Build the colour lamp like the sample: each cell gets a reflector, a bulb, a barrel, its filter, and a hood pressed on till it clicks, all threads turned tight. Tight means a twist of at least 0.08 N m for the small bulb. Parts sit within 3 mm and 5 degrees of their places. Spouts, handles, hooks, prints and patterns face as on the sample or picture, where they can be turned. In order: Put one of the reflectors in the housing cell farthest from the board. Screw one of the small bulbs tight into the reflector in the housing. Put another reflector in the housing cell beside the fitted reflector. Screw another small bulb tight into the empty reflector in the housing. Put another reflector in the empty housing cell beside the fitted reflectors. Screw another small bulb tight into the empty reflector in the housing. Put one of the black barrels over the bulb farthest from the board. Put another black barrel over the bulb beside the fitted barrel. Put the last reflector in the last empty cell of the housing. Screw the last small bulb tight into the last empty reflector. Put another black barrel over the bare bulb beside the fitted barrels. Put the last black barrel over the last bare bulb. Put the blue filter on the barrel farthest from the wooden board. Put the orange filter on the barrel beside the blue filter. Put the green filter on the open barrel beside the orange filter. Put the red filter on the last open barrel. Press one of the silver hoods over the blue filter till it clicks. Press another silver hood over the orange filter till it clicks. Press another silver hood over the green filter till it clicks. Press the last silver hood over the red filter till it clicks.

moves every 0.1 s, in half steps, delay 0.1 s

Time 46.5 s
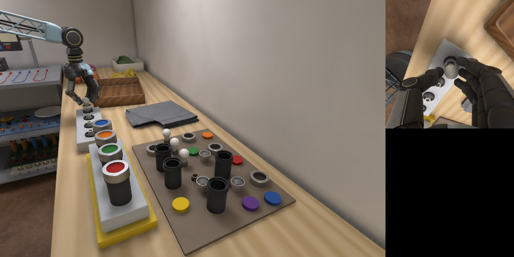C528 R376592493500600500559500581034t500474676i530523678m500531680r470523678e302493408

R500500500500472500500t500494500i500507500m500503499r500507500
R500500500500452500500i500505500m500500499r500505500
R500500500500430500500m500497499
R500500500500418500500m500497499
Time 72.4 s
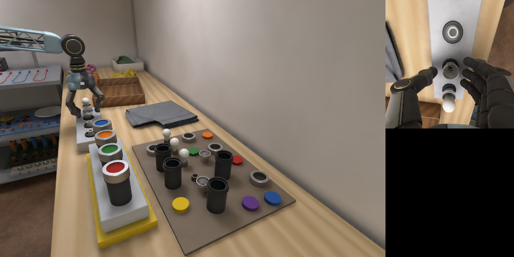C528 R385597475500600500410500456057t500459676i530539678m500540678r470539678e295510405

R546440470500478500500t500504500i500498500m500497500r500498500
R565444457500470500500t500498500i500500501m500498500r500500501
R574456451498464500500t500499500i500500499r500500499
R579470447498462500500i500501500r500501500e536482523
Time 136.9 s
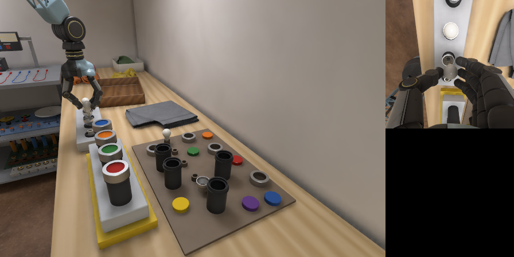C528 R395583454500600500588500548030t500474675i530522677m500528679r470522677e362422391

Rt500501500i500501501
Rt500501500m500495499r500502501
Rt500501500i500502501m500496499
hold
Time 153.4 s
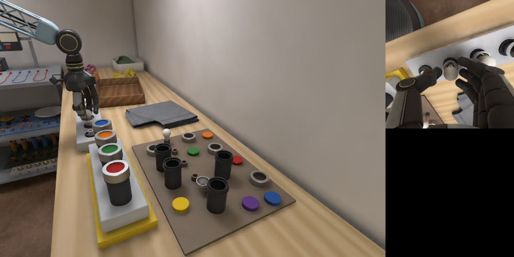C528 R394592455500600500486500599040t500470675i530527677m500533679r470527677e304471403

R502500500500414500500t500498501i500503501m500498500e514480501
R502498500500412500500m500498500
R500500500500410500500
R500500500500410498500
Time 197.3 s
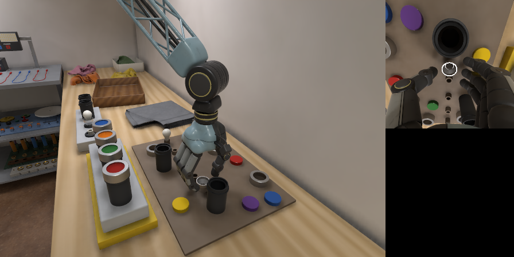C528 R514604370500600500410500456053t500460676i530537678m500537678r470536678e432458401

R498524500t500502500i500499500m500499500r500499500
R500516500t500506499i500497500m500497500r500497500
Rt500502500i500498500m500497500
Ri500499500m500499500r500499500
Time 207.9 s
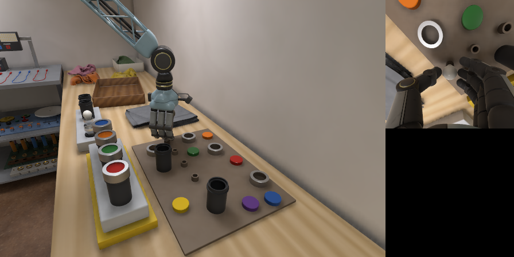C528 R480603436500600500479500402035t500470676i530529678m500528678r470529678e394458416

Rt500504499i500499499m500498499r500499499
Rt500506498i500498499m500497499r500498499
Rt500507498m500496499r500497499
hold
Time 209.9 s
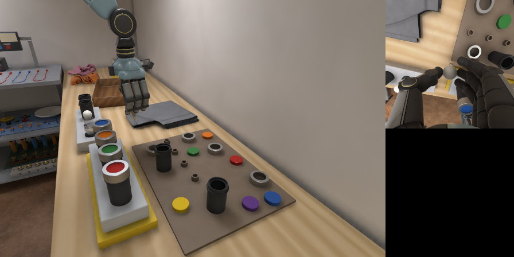C528 R447576435501600500567499425031t500472676i530525678m500527678r470524678e375426396

R421506500500436502500
R421508500500436502500t500504499i500499500m500496499r500499500
R418508501500434500500t500506498i500497499m500494498r500497499
R419508499500436500500t500507498
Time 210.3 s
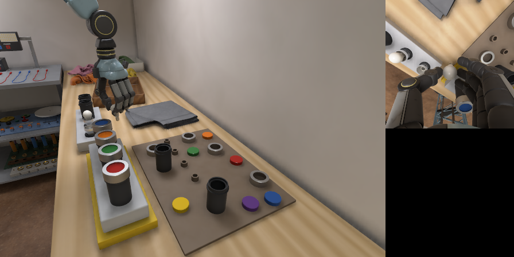C528 R430578435500600500593500463030t500472676i530525678m500527678r470524678e372421390

R419510499500436502500
R421510500500436502500t500505499
R423512500500436500500t500504499m500494499
R427514499500440500500i500501500m500495499
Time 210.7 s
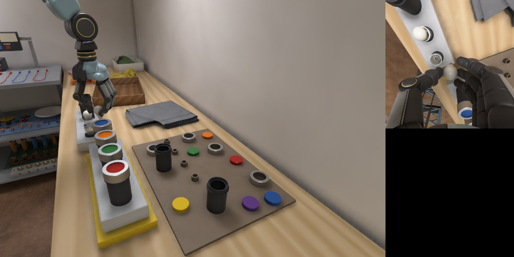C528 R414580435500600500600500509030t500474675i530523677m500527678r470522677e370417385

R443516500500456502500t500503499r500501500
R465514500500472502500
R484510499t500502500
hold
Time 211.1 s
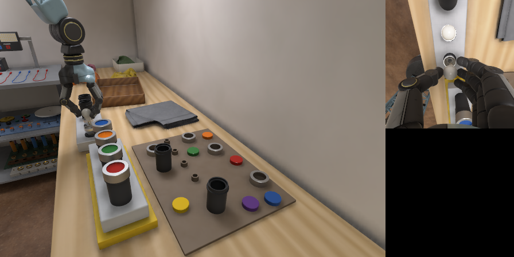C528 R403583435500600500593500537030t500473675i530524677m500527678r470523677e368416384

R500500500500500500500t500503499
Rt500504499
hold
Rt500503499
Rm500496499
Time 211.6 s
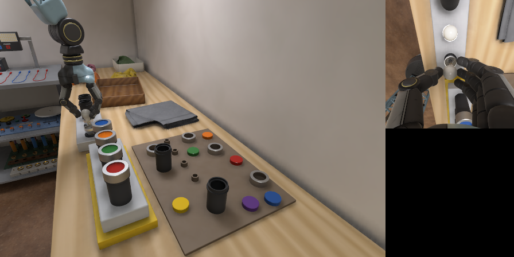C528 R403583435500600500593500538030t500473676i530524677m500527678r470523677e368416384

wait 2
R498508500
R498518500
R498524500
R500524500
R500522498
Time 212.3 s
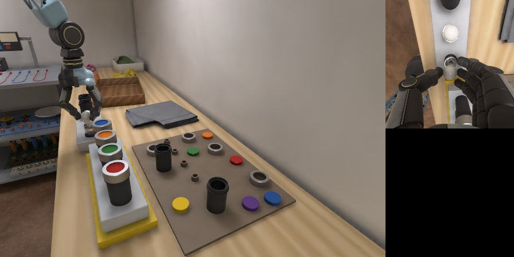C528 R403586435500600499593500538030t500473676i530524677m500527678r470523677e369418386

R500518500
R498514500
R498512500
R500510500
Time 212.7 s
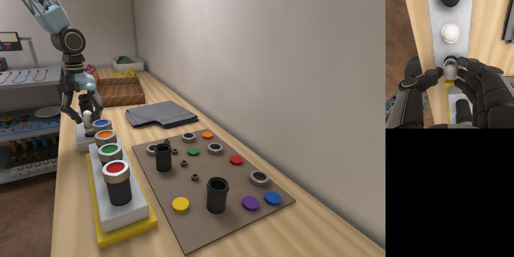C528 R403590435500600500593500537030t500473676i530524677m500527678r470523677e370420389

R500508500m500495499
hold
R502504498m500495499
Rt500504499
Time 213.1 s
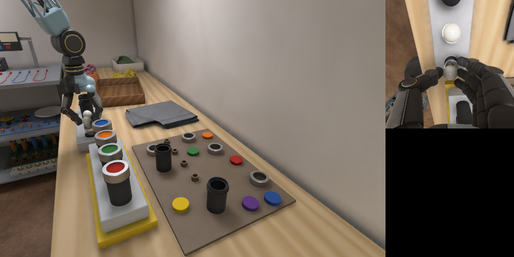C528 R402591435500600500593500538029t500473675i530524677m500526678r470523677e370421390

hold
hold
R504504501500514500500t500506499i500498500m500494499r500498500
R506504501500536500500
R504504501500568500500
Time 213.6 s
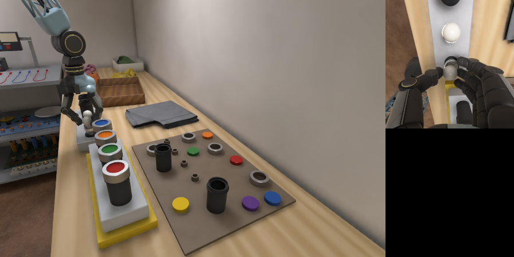C528 R403592435500600500594501535029t500474675i530524677m500526678r470523677e370421390

R500502498500596500500t500505499m500490497
R500500498500610498500t500505499i500499500r500499500
R500500498500612500500
R500500498500610500500m500492498
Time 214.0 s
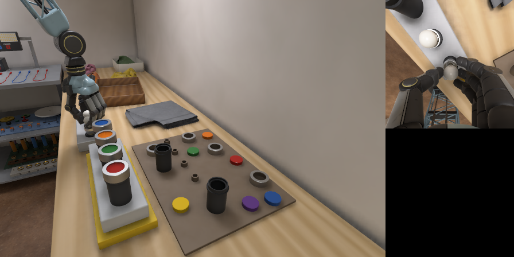C528 R403592436500600500597500475028t500475675i530522677m500527679r470521677e362424392

R501500496500610500500t500504499m500493498
R501500496500606500500t500504499i500501500m500494498r500501500
R501500496500604500500t500503499
R501500496498602500500
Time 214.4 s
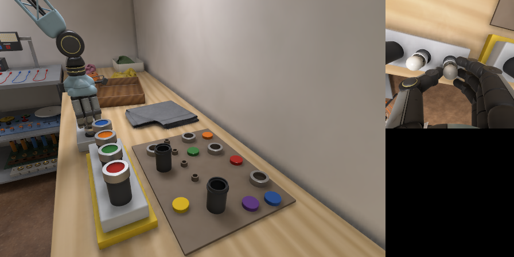C528 R403592436499600500551501414029t500474676i530522677m500526679r470521677e351428395

R500500498498600500500t500505498
R500500498498598500500t500509498i500499500m500494499r500499500
R501500496500596500500
R501500496500594500500
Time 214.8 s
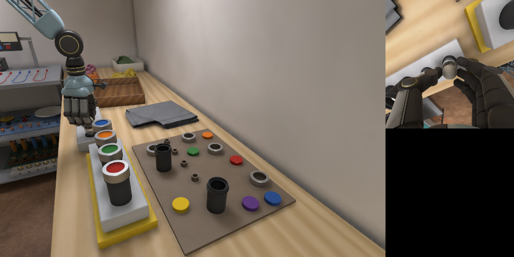C528 R403592436500600500483500402029t500472676i530522677m500525678r470521677e340434397

R501500494500594500500i500499500m500494498
R501500494498594500500t500508498m500495498
R501500494498594500500t500507498i500501500r500501500
R501500494500592500500t500506498m500496498
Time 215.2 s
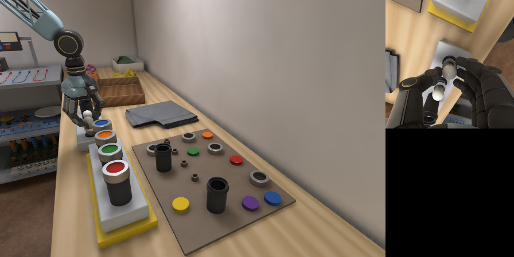C528 R404592436500600500425500434029t500472676i530521677m500524679r470520677e331440399

R499500492500590502500m500496499
R499500492500590502500
R499500494500590500500t500508498
R497500495500590500500t500509497i500499500m500494498r500499500
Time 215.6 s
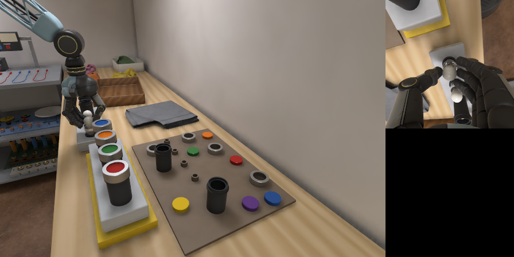C528 R404592436500600500400500493029t500472676i530522677m500525678r470521677e324446400

R497500495500590502500
R498500498500590502500
R498500498500590500500t500508498e469536504
R496500497500590500500t500507498
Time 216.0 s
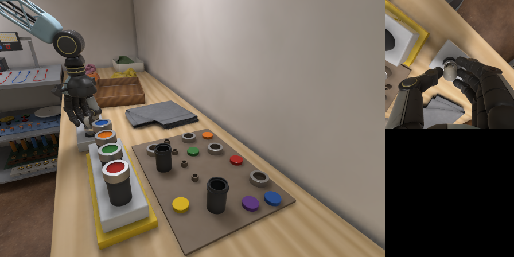C528 R404592435500600500416500554029t500474676i530522677m500526678r470521677e318452401

R496500497500590502500m500492498
R500498498500588502500t500506498
R500498498500580500500t500505499i500501500m500493498
R498498498500552500500t500503499m500493498r500501500
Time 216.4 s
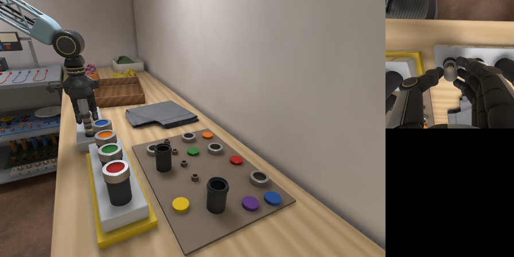C528 R404592435500600500465500594028t500475676i530522677m500527679r470520677e313458402

R500498498
Rt500502499m500493498
hold
Rt500502500m500495499
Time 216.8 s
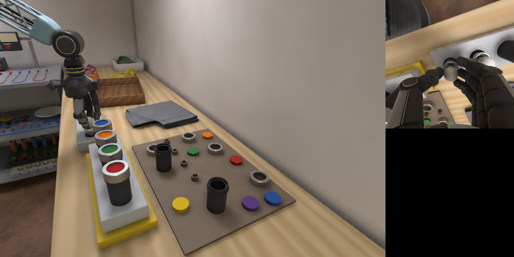C528 R403592435500600500487500599029t500475676i530522677m500527679r470521677e312460402

Rt500501500m500498500
R500498500t500499500m500501500
Ri500501500r500501500
R502500500500498500500t500499500i500502500
R502500500500494500500t500499500i500502500m500501500r500502500
R500500500500490500500t500497500i500504500m500503500r500504500
R500500500500480500500t500494500i500505500m500505499r500507500
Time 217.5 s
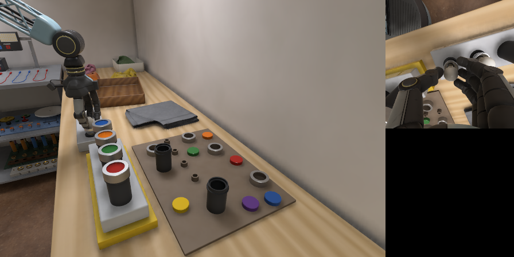C528 R403592435500600500485500599032t500473676i530524677m500529679r470522677e312460402

R500500500500466500500i500505501m500502499
R500500500500442500500m500500499r500505501e506492499
R500498500500422500500i500502501m500498500
R500498500500412500500
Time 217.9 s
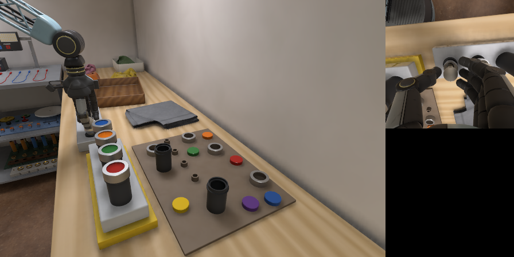C528 R403592435500600500461500592041t500468676i530529678m500532678r470529678e313458402

R500498500500412500500i500501500
R500500500500412500500
R500500500500410498500
R500500500500410498500
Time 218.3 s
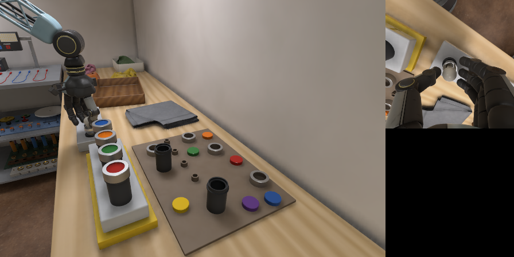C528 R403592435499600500415499552040t500468676i530530678m500531678r470530678e318453401

R500500500500410500500
R502500500500412500500
R500498500500412500500
R500498498500410498500
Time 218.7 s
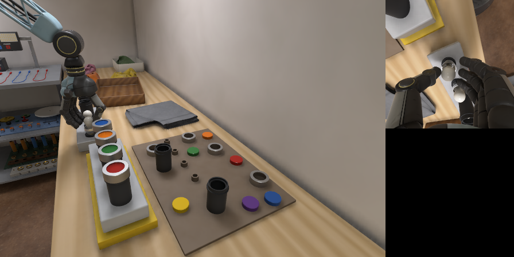C528 R403592435500600500400500490040t500467676i530530678m500531678r470530678e324447400

R500498500500408500500
R500500500498406500500
R502500502500406500500
R498500500500406500500
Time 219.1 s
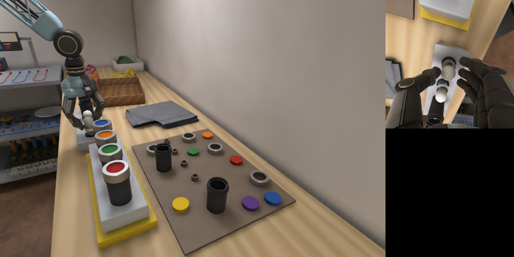C528 R404592435500600500427500431040t500467676i530530678m500531678r470530678e331440399

R500498500500406500500
R500498500500404500500
R500500500500404500500
R500500498500404500500
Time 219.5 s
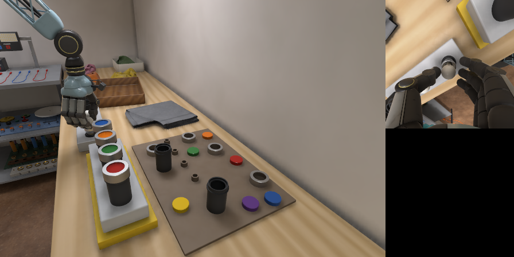C528 R403592435500600500487500401040t500467676i530530678m500531678r470530678e340434397

R500500498500402500500
R500498500500400500500
R500498500500398500500
R500498502500398500500
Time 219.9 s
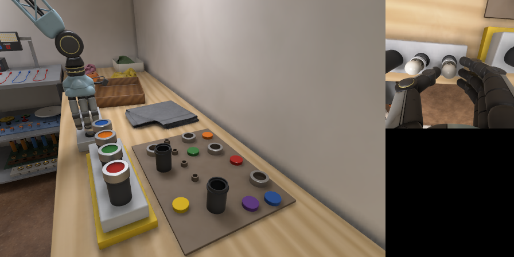C528 R403592435500600500554500416040t500467676i530530678m500531678r470530678e350428395

R500500500500412500500
R502500500500448500500
hold
hold
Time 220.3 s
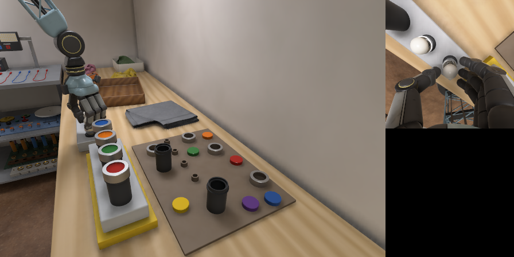C528 R403592435500600500592500460040t500467676i530530678m500531678r470530678e359425393

hold
R498500500t500503500i500497500m500496500r500497500
R498500500500504500500t500505500i500495500m500494500r500495500
R498500500500506500500t500505500i500495500m500494500r500495500
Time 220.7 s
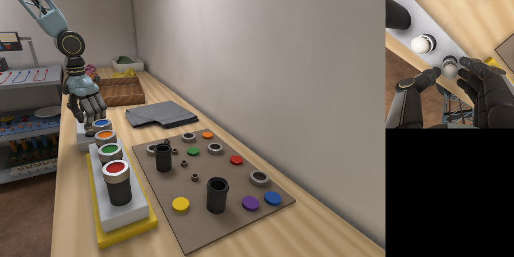C528 R403592435500600500592500461037t500468676i530529678m500529678r470529678e359425393

R500500500500510500500t500505500i500496500m500499500r500496500
R500500500500520500500t500501500i500500499m500498499r500499500
R500500500500536500500t500503498i500499499m500497498r500499499e475510505
R500500500500564500500t500502499m500497499
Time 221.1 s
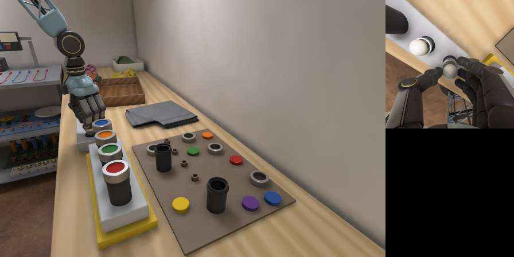C528 R403592435500600500587500451031t500472676i530525678m500527678r470525678e358425393

R500500500500590500500
R500500500500602500500t500503499
R502500500500602500500t500504499m500497499
R502500500500598500500t500505498i500499500r500499500
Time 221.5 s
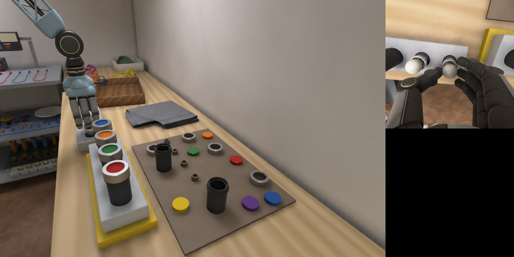C528 R403592435500600500541500409031t500472675i530525677m500526678r470524677e348429395

R502500498500596500500t500506498m500497499
R503500496500596500500
R503500496500596500500t500507498i500498500m500496499r500498500
R503500496500596500500
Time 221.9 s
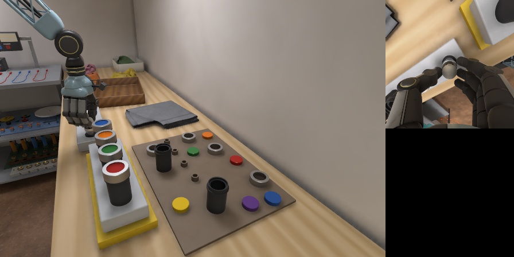C528 R403592436500600500473500404030t500472675i530524677m500525678r470523677e339435397

R501500494500594500500m500497500
R501500494500592500500
R501502494498592500500t500508498
R499502494498592500500
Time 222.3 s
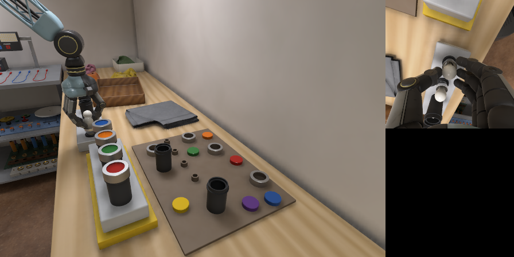C528 R404592436500600501419500441030t500471675i530522677m500525678r470522677e330441399

R499500494500592500500
R499500494500592500500m500497499
R497502495500592502500
R497502495500590502500
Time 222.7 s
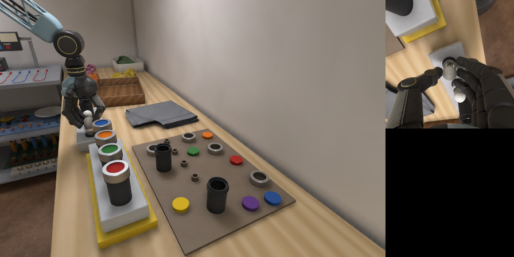C528 R404592436500600500400500503030t500472675i530522677m500526678r470522677e323448400

R497500495500588500500t500508498i500499500m500495499r500499500
R497500495500588500500
R497502495500588500500m500494499e471530503
R496502497500588502500i500499500
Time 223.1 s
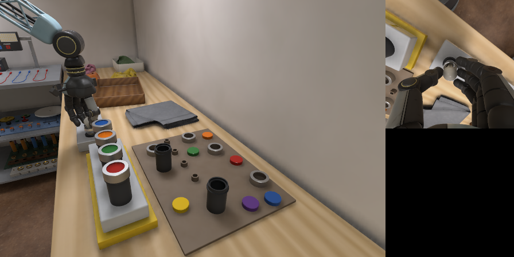C528 R404592435500600501422500562029t500473675i530522677m500527679r470521677e317453401

R496502497500588502500m500492498r500499500
R498500498500588502500i500499500
R498500498500588500500e477530502
R498500498500588500500m500492498
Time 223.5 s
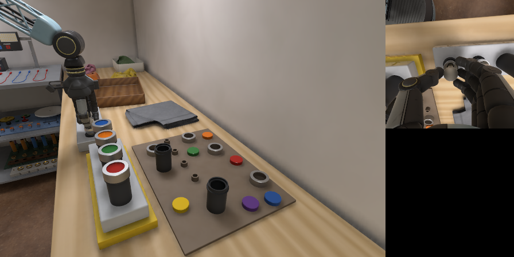C528 R404592435500600500473500596029t500475675i530521677m500527679r470520677e313459402

R498500498500588500500t500504499
R500500498500588502500m500492498
R500500498500588500500t500502499i500501500m500492498r500501500
R500500498500572500500m500492498
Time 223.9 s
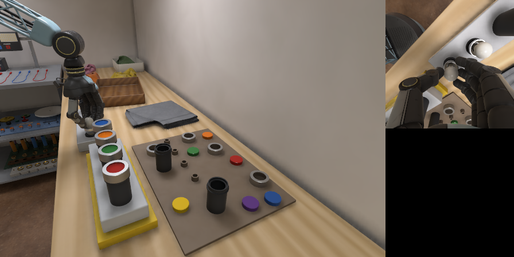C528 R403592435500600500535500593029t500475675i530520677m500528679r470520677e309464402

R501500496500540500500t500502500
hold
R501500496t500503499i500499500m500490497r500499500
Rm500491498
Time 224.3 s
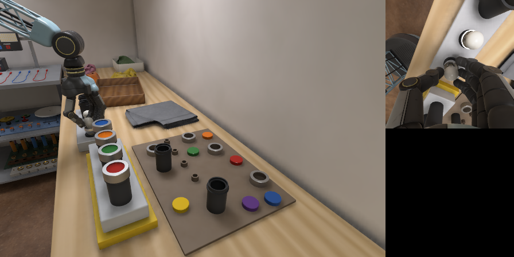C528 R403593435500600500558500581030t500475675i530521677m500528679r470521677e308466403

R500500500500500500500
hold
Ri500501500
Rr500501500
Rt500502500m500495499
R501500496t500501500i500499500m500499500r500501500
R503500496500498500500t500499500i500499500m500501500
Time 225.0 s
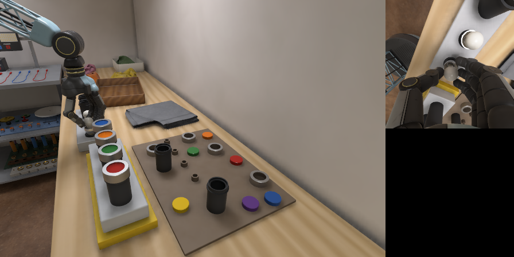C528 R403593436500600500558500581029t500475675i530521677m500528679r470520677e308466403

Ri500501500
R500500498498498500500t500498500r500501500
R500500500498494500500t500498500i500502500m500501500r500502500
R500500500500488500500t500496500i500504500m500503499r500504500
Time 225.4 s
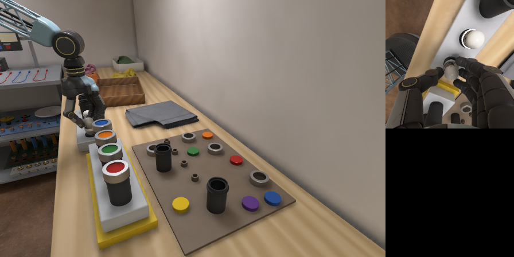C528 R403593435500600500557500582032t500474675i530521677m500530680r470521677e308466403

R500500500500478500500t500495500i500507500m500504499r500508500
R500500500500462500500t500495500i500507501m500502499r500507501
R500500500500438500500i500505501m500499499r500505501
R500498500500420500500e514480499
